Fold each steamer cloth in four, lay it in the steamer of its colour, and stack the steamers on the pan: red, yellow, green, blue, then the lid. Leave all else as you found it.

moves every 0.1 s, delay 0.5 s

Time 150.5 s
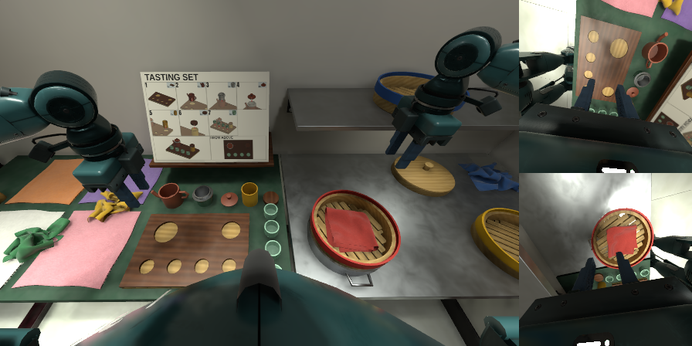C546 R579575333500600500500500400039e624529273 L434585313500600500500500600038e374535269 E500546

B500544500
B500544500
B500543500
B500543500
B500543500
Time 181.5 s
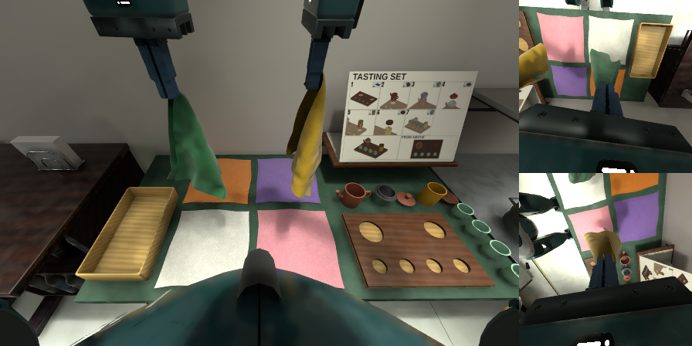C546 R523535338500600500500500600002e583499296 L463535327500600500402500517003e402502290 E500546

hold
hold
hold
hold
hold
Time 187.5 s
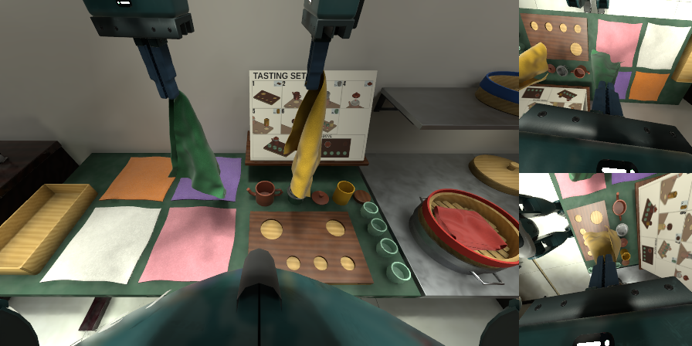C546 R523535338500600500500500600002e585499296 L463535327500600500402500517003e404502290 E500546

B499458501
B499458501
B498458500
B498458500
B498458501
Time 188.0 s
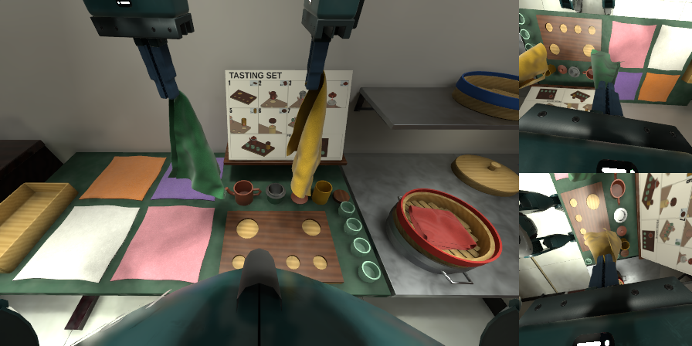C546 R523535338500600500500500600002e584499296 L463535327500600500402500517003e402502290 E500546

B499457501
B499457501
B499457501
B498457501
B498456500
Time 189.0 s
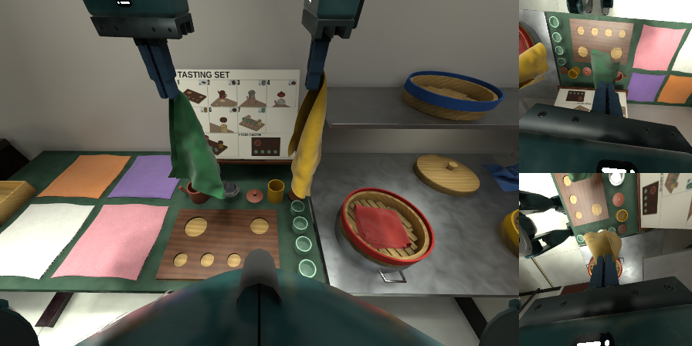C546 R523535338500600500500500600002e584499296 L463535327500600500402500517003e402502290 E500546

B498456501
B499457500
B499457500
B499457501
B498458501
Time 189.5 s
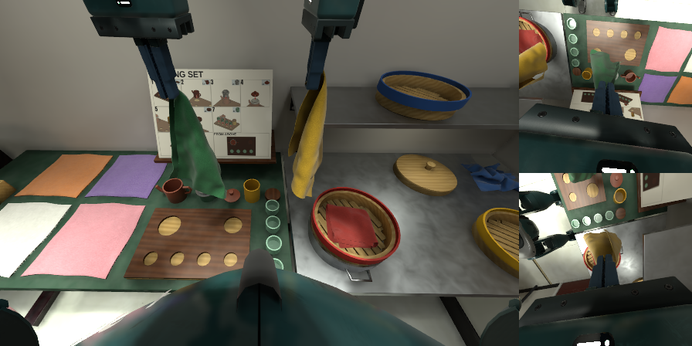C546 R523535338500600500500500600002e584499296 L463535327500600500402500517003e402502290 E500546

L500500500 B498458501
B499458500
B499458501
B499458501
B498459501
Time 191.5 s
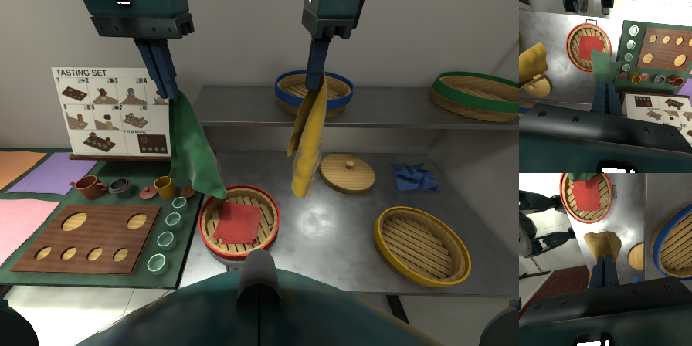C546 R523535338500600500500500600002e583499296 L463535327500600500402500517003e402502290 E500546

B499470501
B499471500
B499472500
B499472500
B499474501
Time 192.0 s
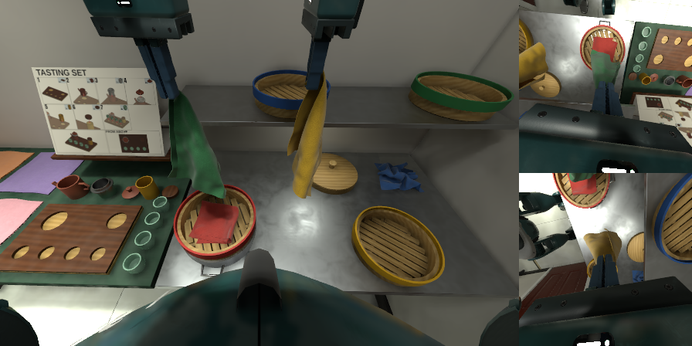C546 R523535338500600500500500600002e583499296 L463535327500600500402500517003e402502290 E500546

B499475501
B499476501
B499477500
B499477500
B499478500
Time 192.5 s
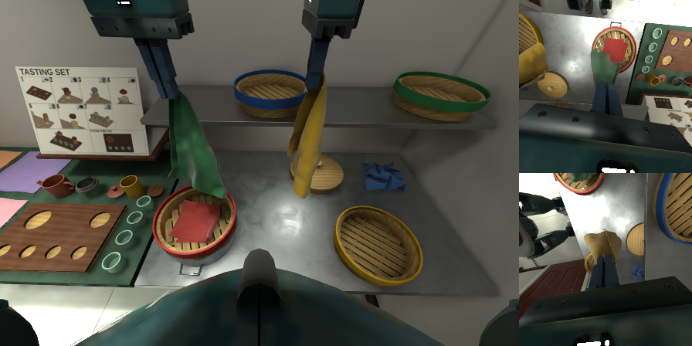C546 R523535338500600500500500600002e584499296 L463535327500600500402500517003e402502290 E500546

B499480500
B500482500
B500482501
B500483501
B499484500
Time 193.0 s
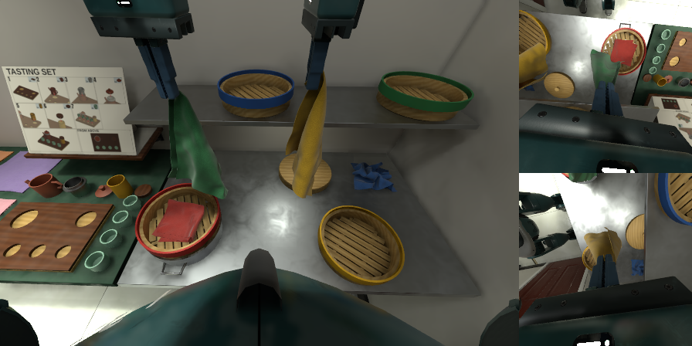C546 R523535338500600500500500600002e584499296 L463535327500600500402500517003e402502290 E500546

B499486500
B499487500
B500488500
B500489500
B500490500
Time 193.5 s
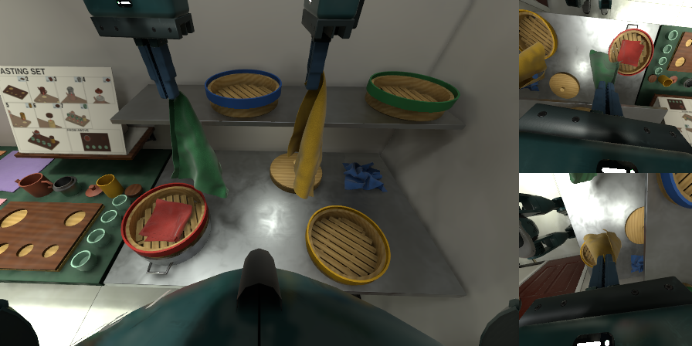C546 R523535338500600500500500600002e585499296 L463535327500600500402500517003e403502290 E500546

B499492500
B499493500
B500494500
B500495500
B500496500
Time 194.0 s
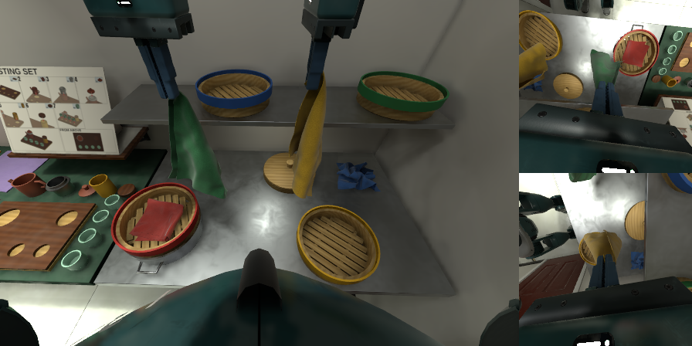C546 R523535338500600500500500600002e584499296 L463535327500600500402500517003e402502290 E500546

hold
hold
hold
hold
hold
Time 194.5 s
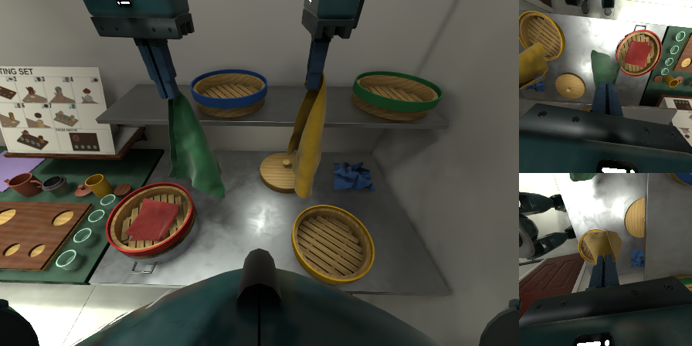C546 R523535338500600500500500600002e584499296 L463535327500600500402500517003e402502290 E500546

hold
hold
hold
hold
hold
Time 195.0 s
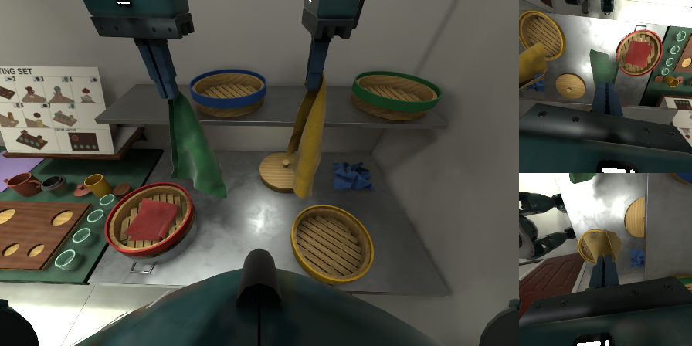C546 R523535338500600500500500600002e584499296 L463535327500600500402500517003e402502290 E500546

hold
hold
hold
hold
hold
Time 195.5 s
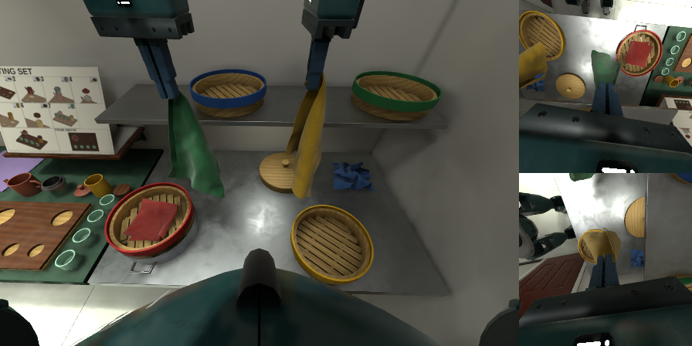C546 R523535338500600500500500600002e584499296 L463535327500600500402500517003e402502290 E500546

L502503507502500500500
L504508515505500500500
L506514524508501500500
L508517530510501500500
L509519532511501500500
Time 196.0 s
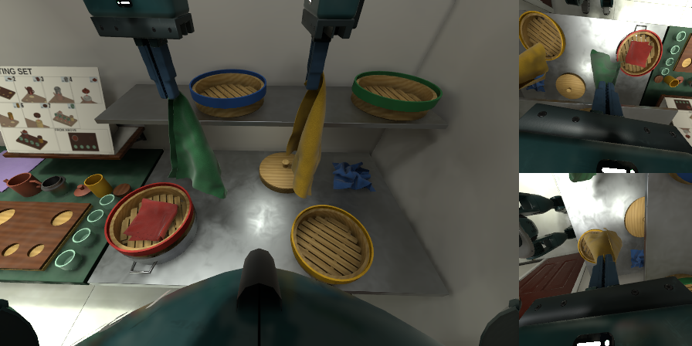C546 R523535338500600500500500600002e584499296 L463535327500600500402500517003e402502290 E500546

L509520531512501499500
L507521529512501499500
L506523528512501500500e502507505
L507524526512501500500
L507523524512501500500
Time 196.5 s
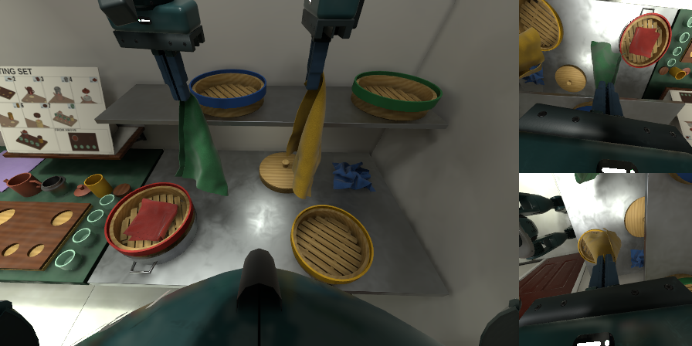C546 R523535338500600500500500600002e584499296 L465539334500600508402499518003e404504292 E500546

L506524521511501499500
L506525520510501499500
L505527518508500500500
L505529516506500500500
L505530514505500500500e504512506
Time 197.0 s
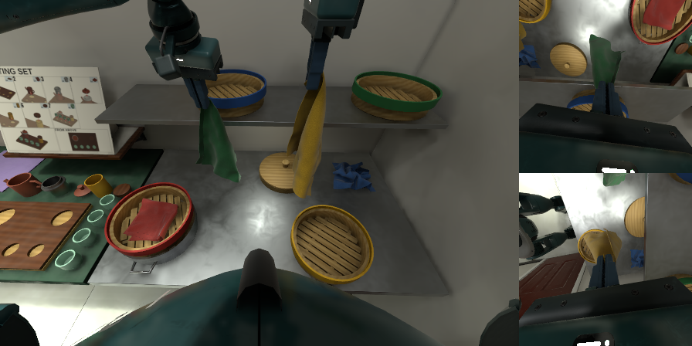C546 R523535338500600500500500600002e584499296 L469550350501596528402495519003e405509296 E500546

L504532513505500500500e504512506
L504531513505500499500e504513506
L503533512505500499500
L501532512504501501500
L499531513503503502500
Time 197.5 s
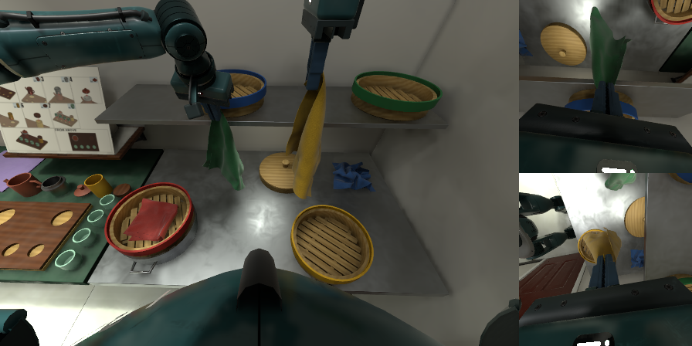C546 R523535338500600500500500600002e584499296 L472565361502589545402492519003e406516299 E500546

L497531513503505503500
L496532513503505503500
L494532513502505503500e504514504
L494532512502505503500
L493531512502505503500
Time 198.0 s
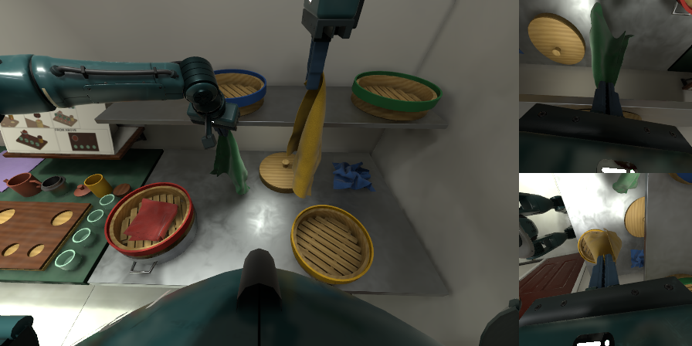C546 R523535338500600500500500600002e584499296 L474582368502585552402491519003e409523302 E500546

L492532511502505504500
L490536514500506505500
L490539516497507505500
L491532512497508505500e506512502
L490530508498509505500e509511504
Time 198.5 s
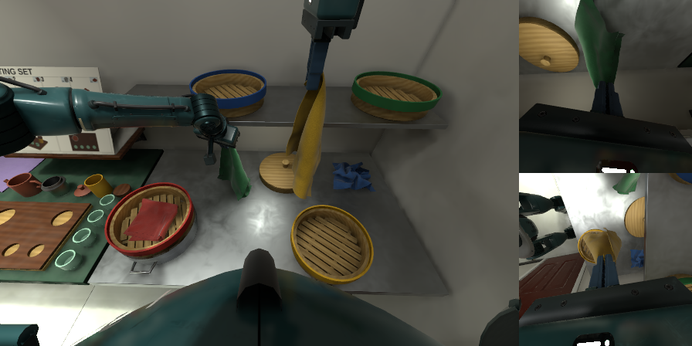C546 R523535338500600500500500600002e584499296 L472599375502583556405484527003e410532304 E500546

L489531508499509506500
L488532508498508506500
L487532505497508505500
L485530502496509505500
L483529497494509505500
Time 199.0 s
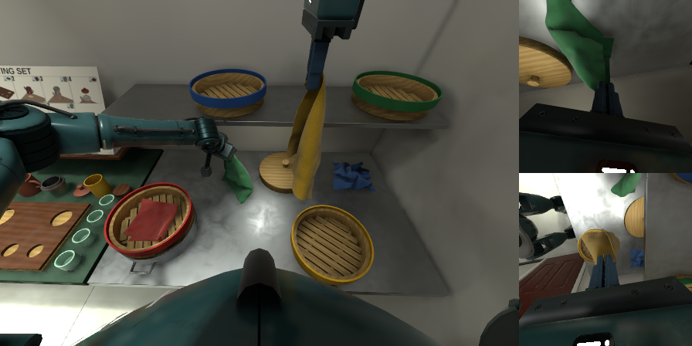C546 R523535338500600500500500600002e584499296 L468614380502583556409478536003e413540305 E500546

L482529493491509505500
L480528490490509505500
L478526488490510505500
L476523485490509505500
L476520483489508504500
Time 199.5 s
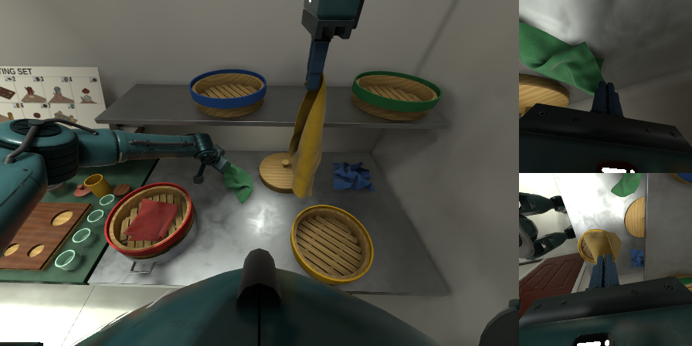C546 R523535338500600500500500600002e584499296 L461632384502586551420471552003e416548306 E500546

L480514485491506503500e495504497
L484511487494505501500e493502497
L491507493497503500500
hold
hold
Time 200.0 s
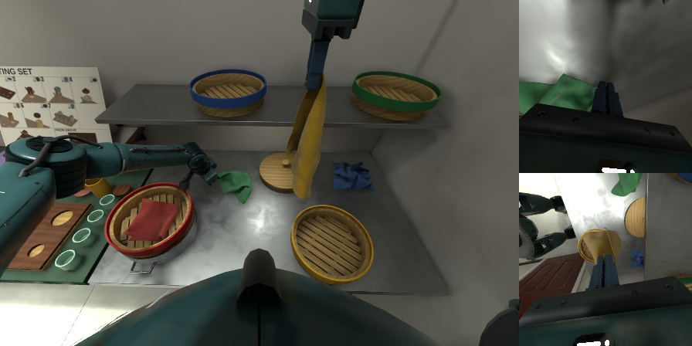C546 R523535338500600500500500600002e584499296 L450646378502594535433475569003e415554305 E500546

L501499500
hold
hold
hold
hold
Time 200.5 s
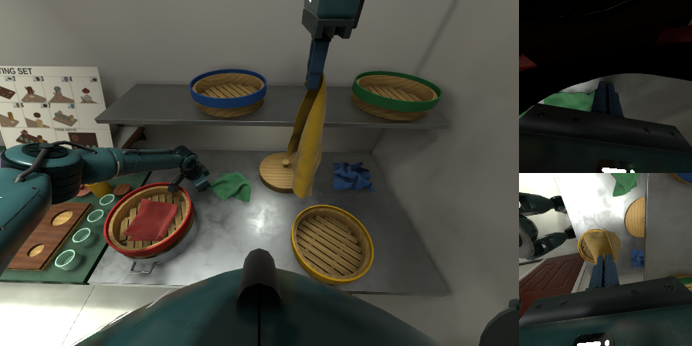C546 R523535338500600500500500600002e584499296 L444650373501597525438481576003e413556304 E500546

hold
hold
hold
hold
hold
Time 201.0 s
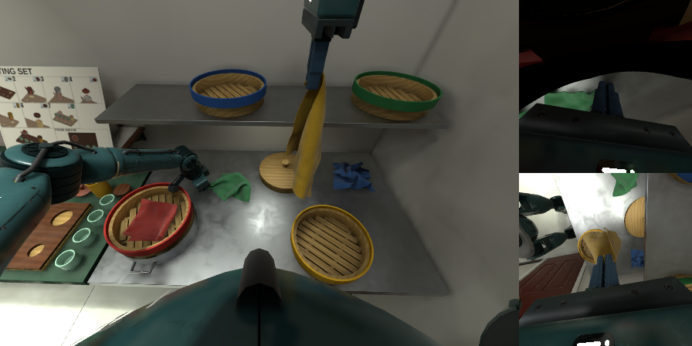C546 R523535338500600500500500600002e584499296 L444650373501597525438481576003e413556304 E500546

hold
hold
hold
hold
hold
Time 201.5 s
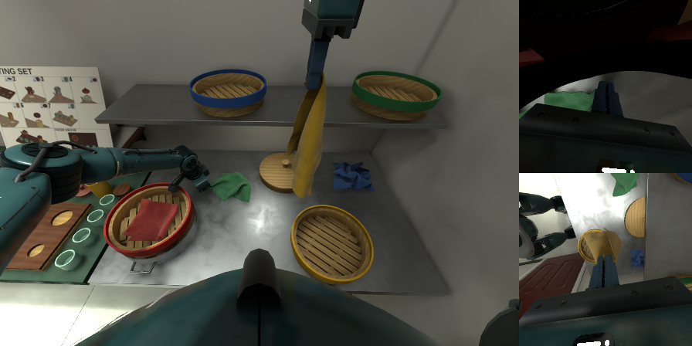C546 R523535338500600500500500600002e584499296 L444650373501597525438481576003e413556304 E500546

hold
L500500500500500500517
L500499500
hold
hold
hold
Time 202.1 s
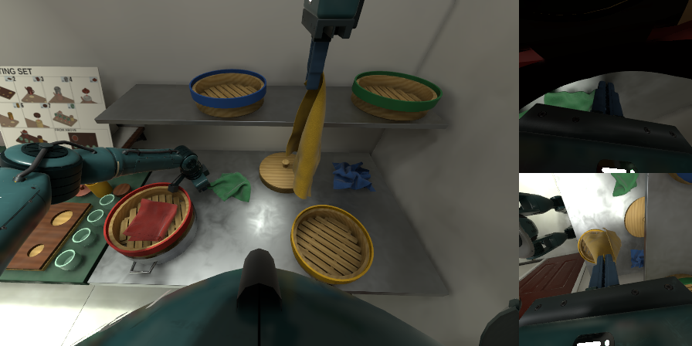C546 R523535338500600500500500600002e584499296 L444650373501597525438481576003e413556304 E500546

hold
hold
L500493500
L500484500
L500475499
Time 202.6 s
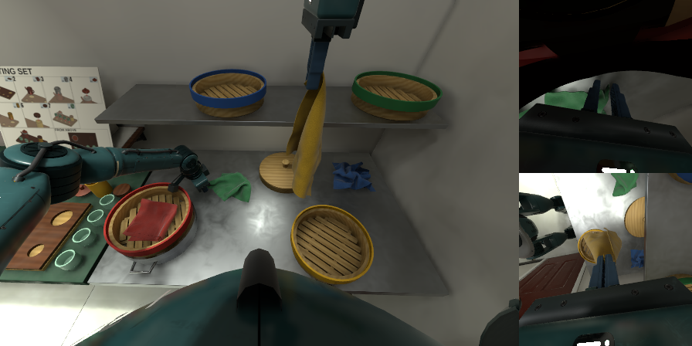C546 R523535338500600500500500600002e584499296 L444650373501597525438481576020e413556304 E500546

L500470498501501500504
L501468494501504501500
L504468490502507502506e486474496
L507470484503508503500
L508471481503508503500
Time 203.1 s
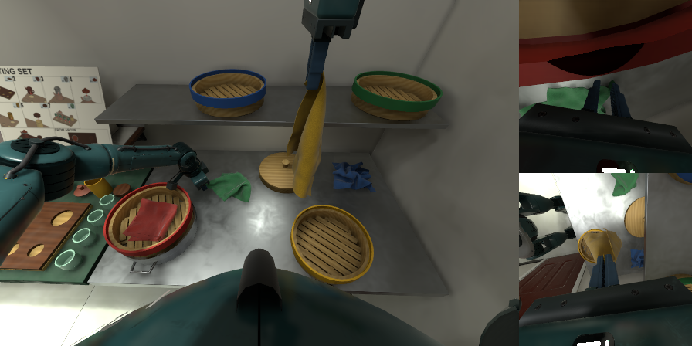C546 R523535338500600500500500600002e584499296 L444645373501597525438481576020e411554303 E500546

L509473479502509502500
L508475480501510500500
L509475482500511496500
L509476483498512492503
L510477483496513491500
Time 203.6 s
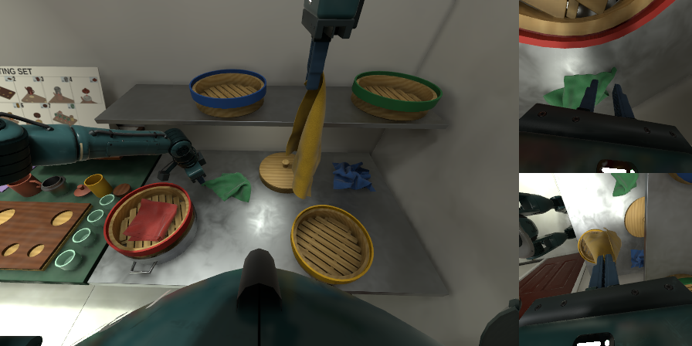C546 R523535338500600500500500600002e584499296 L445631369501596529445477580028e404542301 E500546

L509477484496514490500
L509478484497514490500e486495487
L508479484497513491500
L507483487497510493500
L505489491498508494500
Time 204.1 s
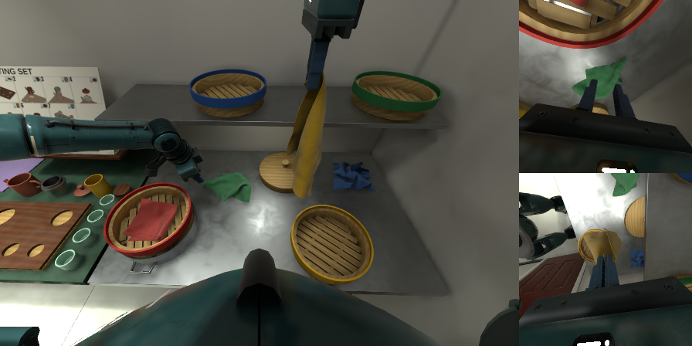C546 R523535338500600500500500600002e584499296 L450617359510595529460477589030e395535295 E500546

L503495495
hold
hold
hold
hold
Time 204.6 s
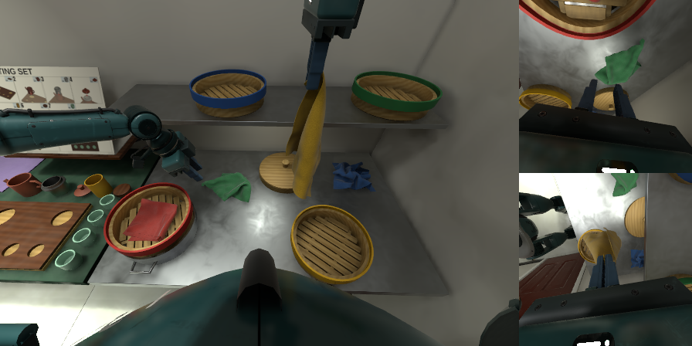C546 R523535338500600500500500600002e584499296 L454606351531593519478488597031e388533289 E500546

L503495495500499497500
L507488488501497494500
L512481480502494490500
L516476475502492488500
L519475475502492486500
L521475477503492486500
L522477479503492486500
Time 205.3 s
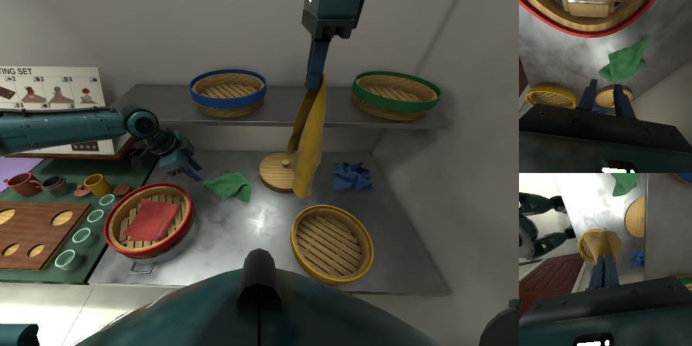C546 R523535338500600500500500600002e584499296 L455605349534592517481489598031e386533287 E500546

L523478481502492486500e493498488
L523480484502493485500e494498490
L523482487503493486497
L525485491503492486500
L526486494503492486500
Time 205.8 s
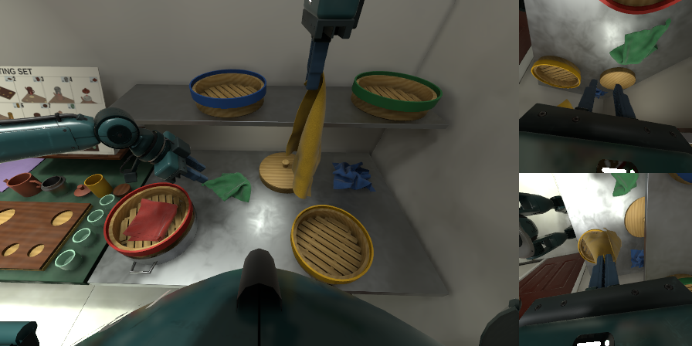C546 R523535338500600500500500600002e584499296 L463594339549583525468491594031e378533277 E500546

L527488497504493486500
L527489499506493487500
L528490501508494487500
L530490502509494487500
L531490503509494487500
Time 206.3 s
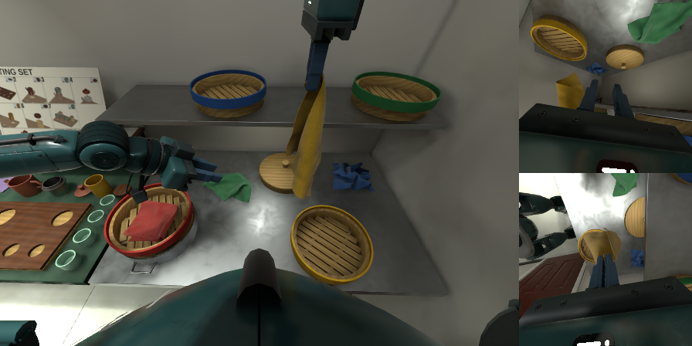C546 R523535338500600500500500600002e584499296 L476583330565566539451496587028e376533273 E500546

L532490505510494487500
L533491506510494487500e526544517
L533492507510494488500
L528494506508495490500
L520496505506496493500
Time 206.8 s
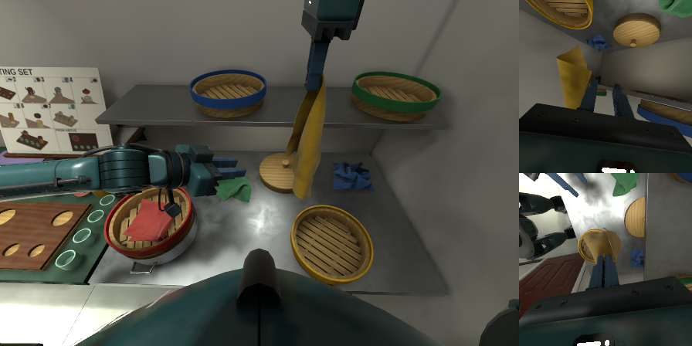C546 R523535338500600500500500600002e584499296 L489578329572547552442499581028e379545278 E500546

L510498503504498496500
hold
hold
L502501502
L506501505
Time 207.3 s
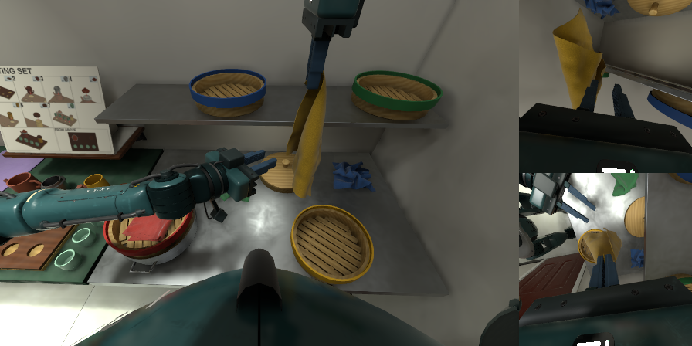C546 R523535338500600500500500600002e583499296 L507573332573519565433500575028e392566286 E500546

L509502508
L511502510
L512503512
L512503512
L512503512
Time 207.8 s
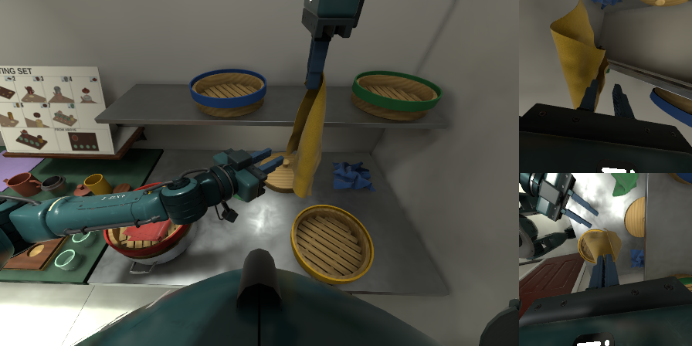C546 R523535338500600500500500600002e584499296 L510572333573514567432500573028e396571287 E500546

L511502511
L509502509
L507502506
L504501503
hold
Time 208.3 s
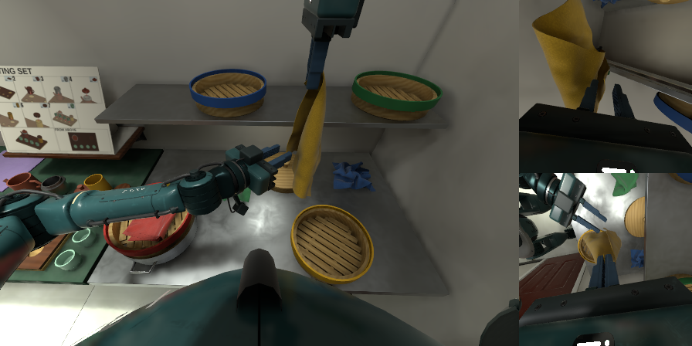C546 R523535338500600500500500600002e583499296 L515573338573514567432500573028e401572290 E500546

hold
hold
hold
hold
hold
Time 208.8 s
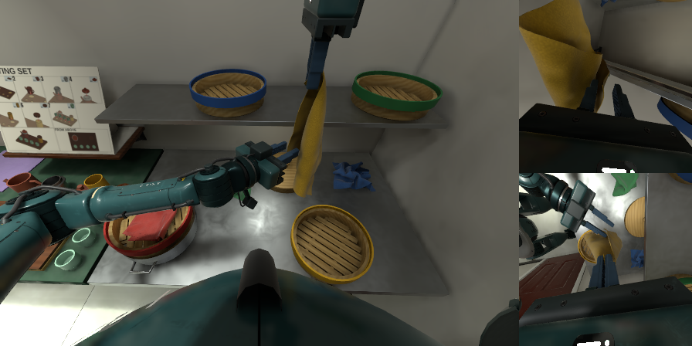C546 R523535338500600500500500600002e583499296 L520574342573514567432500573028e406573293 E500546

L500500500500500500472
hold
hold
hold
hold
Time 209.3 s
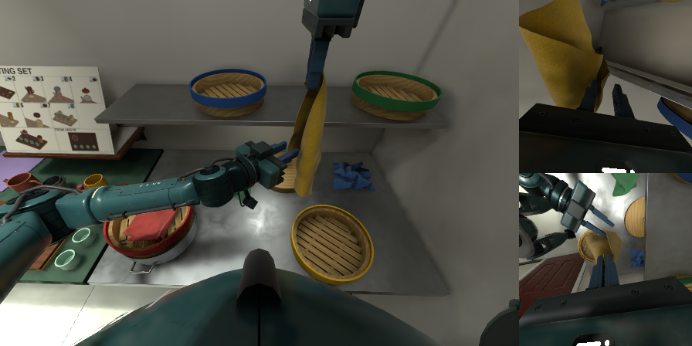C546 R523535338500600500500500600002e583499296 L520574342573514567432500573028e406573293 E500546

hold
hold
hold
hold
hold
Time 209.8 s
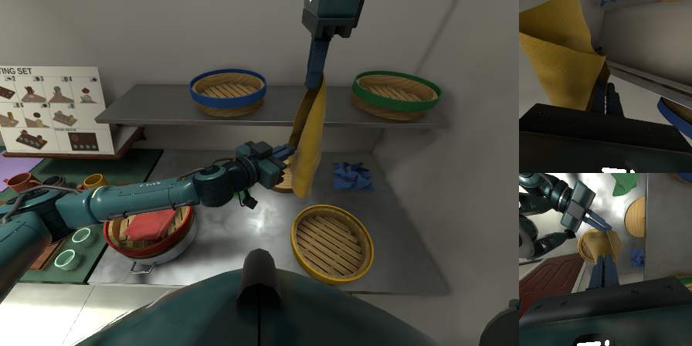C546 R523535338500600500500500600002e584499296 L520574342573514567432500573002e406573293 E500546

R500503499500497500500 L496501499499501502500
R499506497500493500500 L492502497498503504500
R499510495500488500500 L488504495497505506500
R499512494500485500500 L486505493495505508500e482469502
R499514493500483500500 L485506492495506509500e482464502
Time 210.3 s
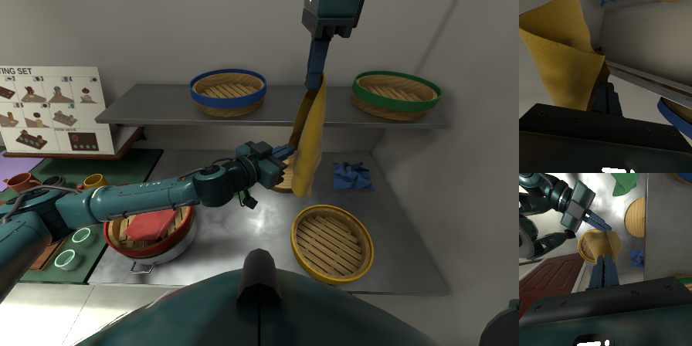C546 R523535338500600500500500600002e584499296 L520574342573514567432500573002e406573293 E500546

R499514493500483500500 L485506492495506509500e483466500
R498514493500483500500 L485506492494507509500
R498513493500483500500 L484505491494507509500
R499513493500483500500 L484505492495506509500
R499514493500483500500 L485505492495506509500
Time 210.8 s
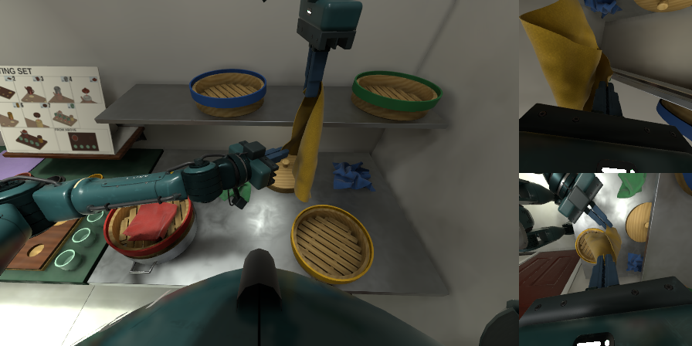C546 R523539336500600500485500599002e585501297 L515576341575523562436498577002e400565293 E500546

R498514493500483500500 L486505491495507509500
R498514493500484500500 L486505491495507509500
R498513493500484500500 L485505491495506509500
R499514492500483500500 L485504491494506509500
R499514492500483500500 L486504491494506509500
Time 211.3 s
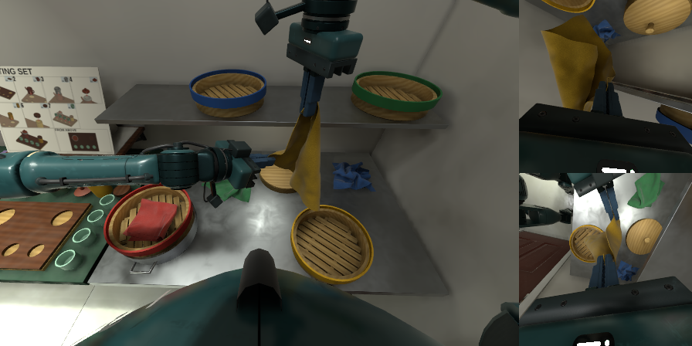C546 R522546332500600500455500589002e588506298 L507579336576540551446496584002e392547292 E500546

R498514492499483500500e502505501 L486504492495506510500e507460496
R498513493500483500500 L486504492495506510500e505470495
R498514493500483500500 L486504492495506509500e501485495
R498514493500484500500 L487504491495506509500e495499495
R498514493500484500500 L487504490495506509500e495503496
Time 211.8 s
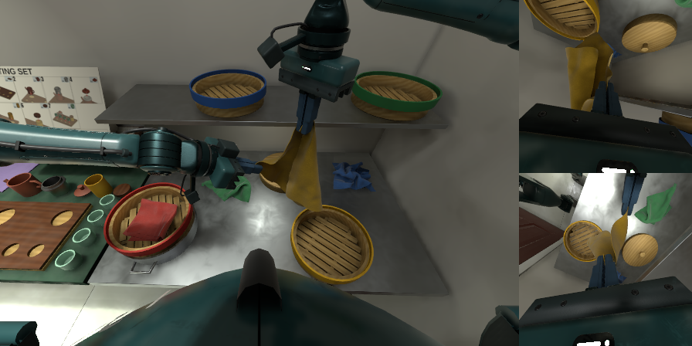C546 R521553328500600500431500572002e590510299 L499582332573556538456497590002e390528290 E500546

R498513492500483500500 L487503490496506509500e496501496
R498513492500483500500 L488502491497506508500e497498496
R498513492500483500500 L488503492498506509500
R498514493500483500500 L488503492499505509500
R498514492500483500500 L488502492499505508500
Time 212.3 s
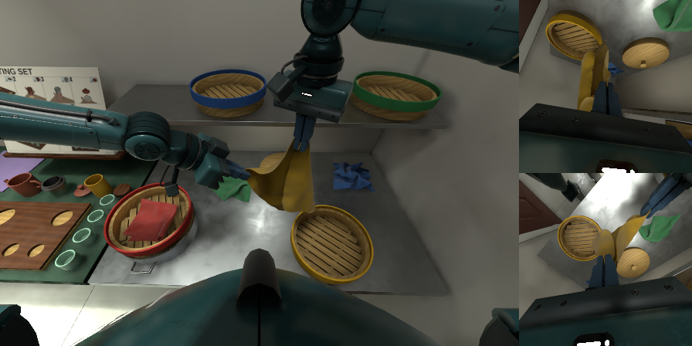C546 R520561325500600500412500548002e591514300 L492583328566571525466498594002e391516288 E500546

R498514492500483500500 L487502491499505508500
R498514492500483500500 L487502491499505509500
R498513492500484500500 L488503492499505509500
R498514492500484500500 L489503492499505509500
R498514492500483500500 L488502492499505509500
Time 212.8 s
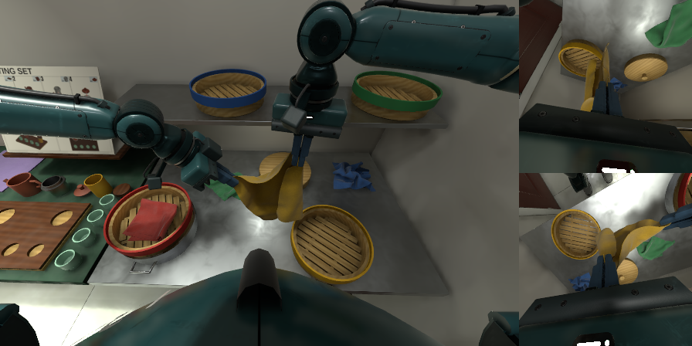C546 R519567321500600500402500519002e592518301 L485584323556581515476498597002e389515286 E500546

R498514492500483500500 L488502491498505509500
R498513492500483500500 L489502491498505508500
R497513492500483500500e497504502 L489502491499505508500
R497514491500483500500 L489501492499505509500
R498514491500483500500 L489501492499505509500
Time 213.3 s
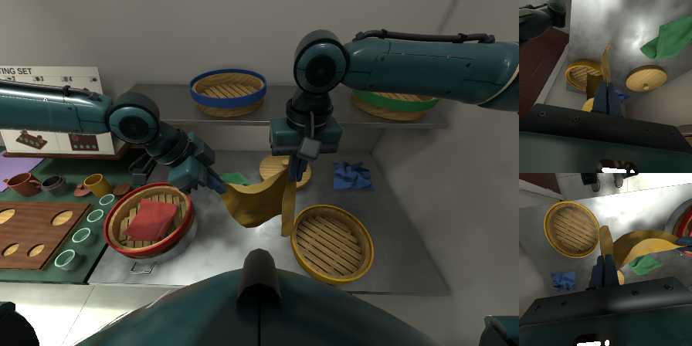C546 R518575316500600500401500489002e593522302 L479586319544589510484497599002e389513284 E500546

R498514492500484500500 L490501492499505509500e506491501
R498513492500483500500 L490501492499505509500e506490501
R497512492500484500500 L490501492498505508500e506492501
R498511493500487500500 L492501493499504507500
R498508495500490500500 L494501495499503505500
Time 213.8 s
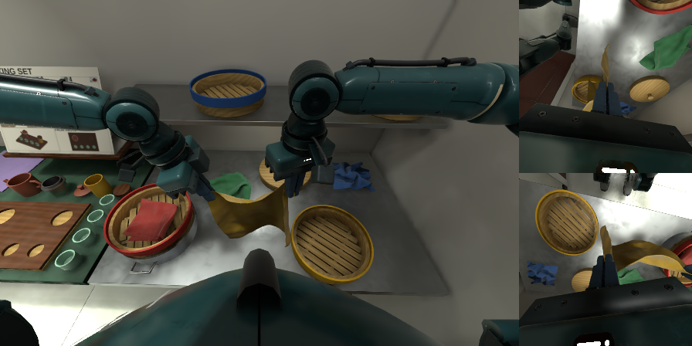C546 R517582312500600500409500459002e592526303 L473587314531595504494498600002e390511284 E500546

R499504497 L497500497
R500501499500498500500
hold
hold
hold
